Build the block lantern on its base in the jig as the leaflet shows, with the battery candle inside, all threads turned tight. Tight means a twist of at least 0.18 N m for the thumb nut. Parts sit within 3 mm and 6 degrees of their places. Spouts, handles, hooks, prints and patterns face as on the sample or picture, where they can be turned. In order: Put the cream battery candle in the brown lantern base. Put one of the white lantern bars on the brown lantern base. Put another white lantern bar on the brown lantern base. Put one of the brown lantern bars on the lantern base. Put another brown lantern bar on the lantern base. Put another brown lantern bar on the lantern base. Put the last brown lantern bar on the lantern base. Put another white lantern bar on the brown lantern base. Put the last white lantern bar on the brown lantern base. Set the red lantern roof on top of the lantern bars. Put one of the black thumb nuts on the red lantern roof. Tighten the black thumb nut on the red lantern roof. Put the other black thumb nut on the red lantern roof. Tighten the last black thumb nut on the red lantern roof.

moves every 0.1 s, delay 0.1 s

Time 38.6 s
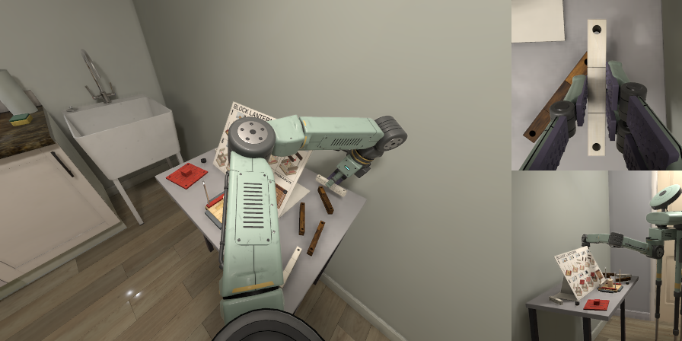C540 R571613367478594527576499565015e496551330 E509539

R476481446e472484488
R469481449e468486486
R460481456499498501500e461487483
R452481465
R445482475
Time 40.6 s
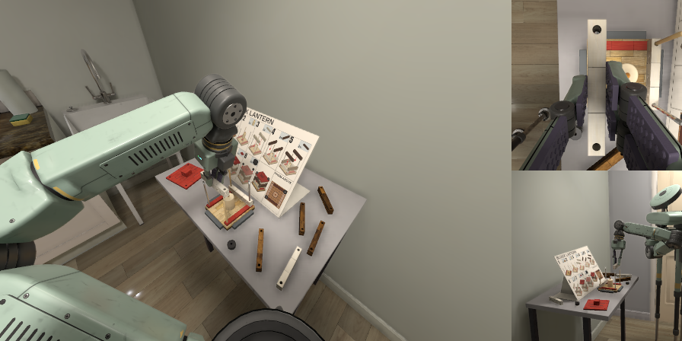C540 R470586343476594524571500571015e422550267 E509539

hold
hold
hold
R500504500
R500508500
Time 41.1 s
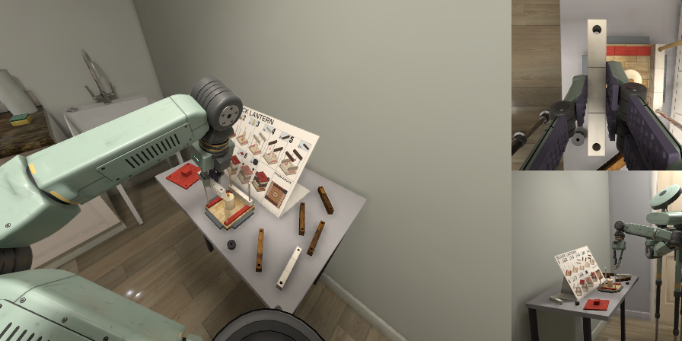C540 R469586343475594524570500571015e422550266 E509539

R500514500
R501517501
R501513501
R501506501
R499503499
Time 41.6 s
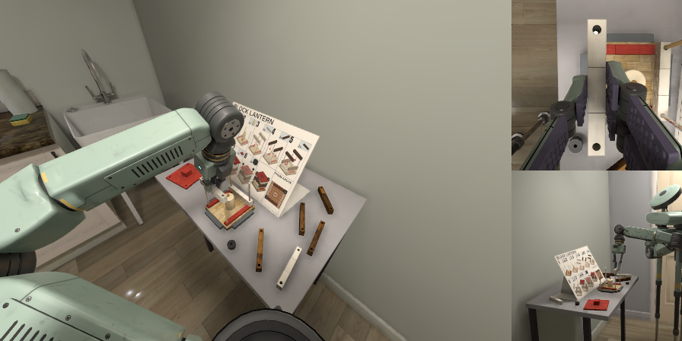C540 R469592343475594525570500571015e421553266 E509539

R499505499
R499509499
R500515500
R499526500
R499537501
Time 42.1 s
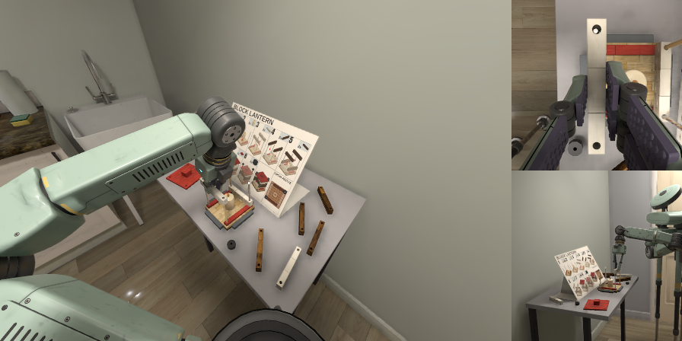C540 R469595343474593526571500571015e420553266 E509539

R499539501
R500536500
R500533500
R500528500
R500518500
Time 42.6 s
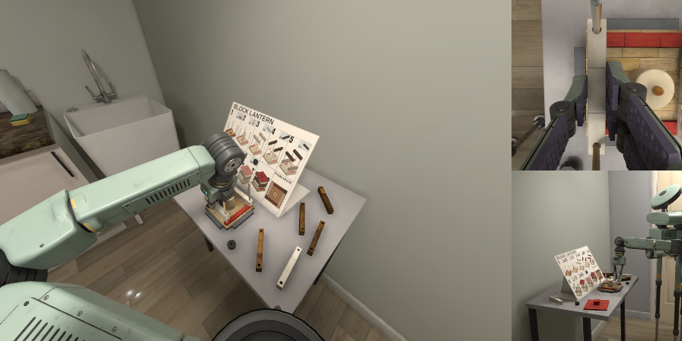C540 R469614343475594524570500571015e418561267 E509539

R500511500
R500505500
hold
hold
R500502500500500501510
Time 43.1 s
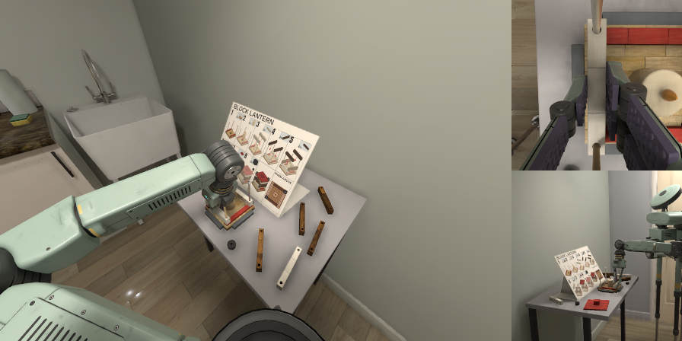C540 R469617343476594524570500571015e418564267 E509539

hold
hold
hold
R501496499
R502491498
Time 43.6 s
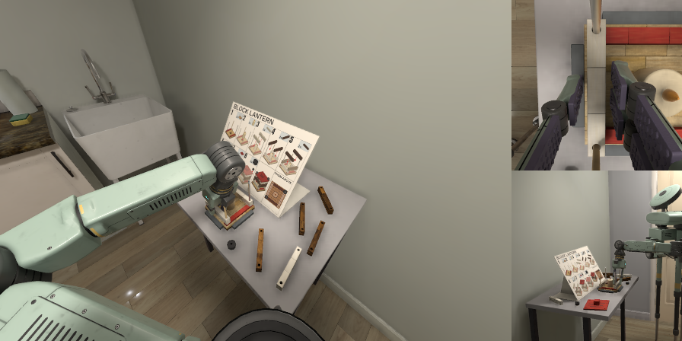C540 R469618343475594524570500571025e418563267 E509539

R505480495
R508468492
R513456490
R517447490499502500500
R522445494497506500500e512475512
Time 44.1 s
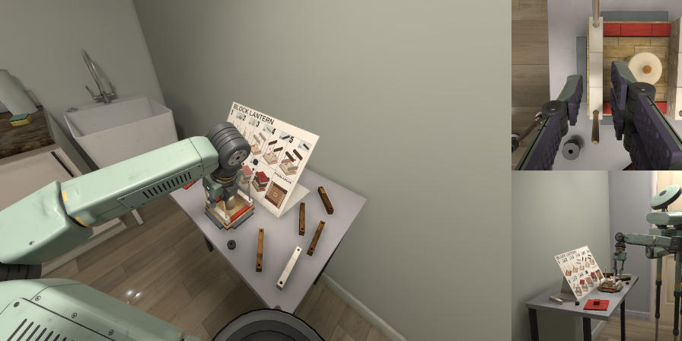C540 R473603340475594524571500571025e419557266 E509539

R526451501494512500500
R529464513492517500500
R531483525491520501500
R536501530491522501500
R542512528492523500500
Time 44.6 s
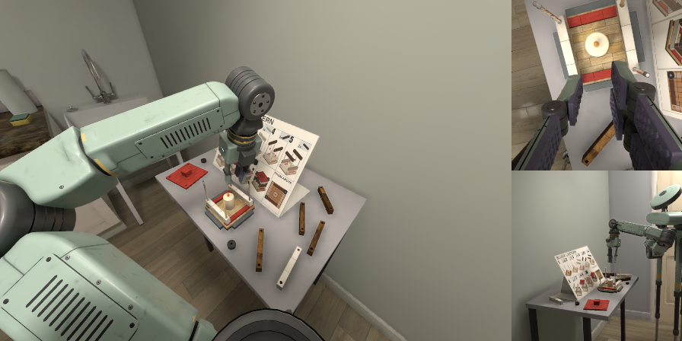C540 R487584345480596519586508550025e428547279 E509539

R549517517492525499500
R555518500492527499500
R558516485492528498500e522511535
R557514474492528498500e521511531
R554513469492528497500e520512528
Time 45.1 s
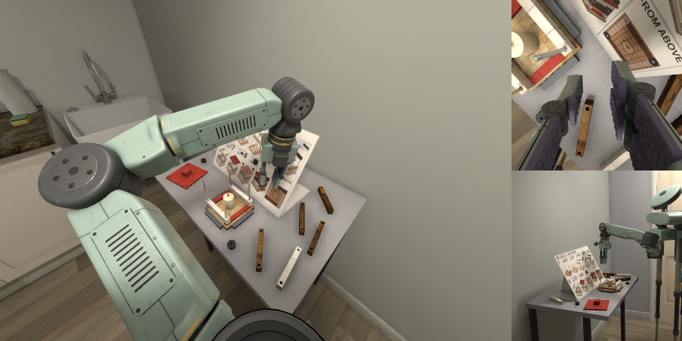C540 R514592347489599511599511504025e440549300 E509539

R552514465493528496500e523512527
R549516465493527496500
R548522465494527496500
R542528471495523496500
R533535476496516497500
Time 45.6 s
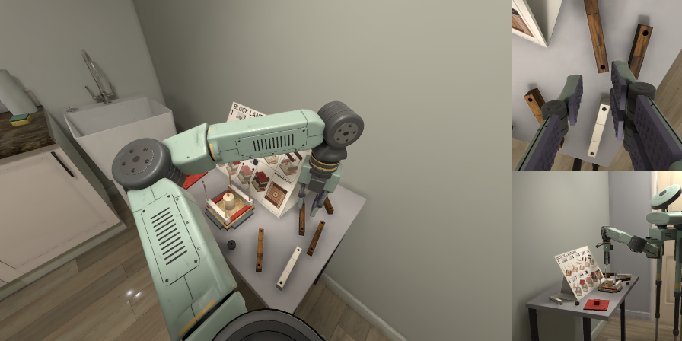C540 R540601329497600503590504456025e452555315 E509539

R521533485498509498500
R510526493
R503516498
R500507500
hold
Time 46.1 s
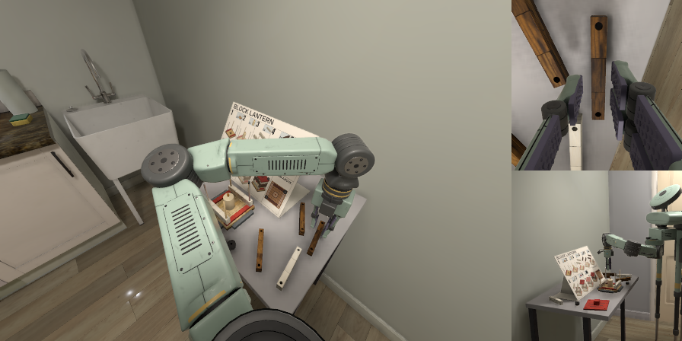C540 R548614324499600500584501445025e458562321 E509539

hold
R500505500499500499500
R501511500
R501518499
R501521499
R501519500
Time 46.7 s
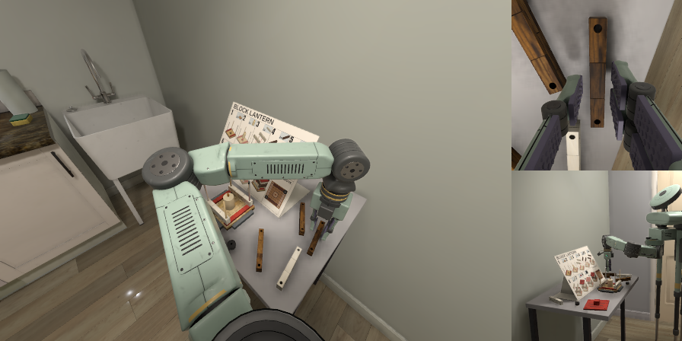C540 R548619324500600500584499445025e458565321 E509539

R500515500
R500508500
Re500505501
hold
R500500500
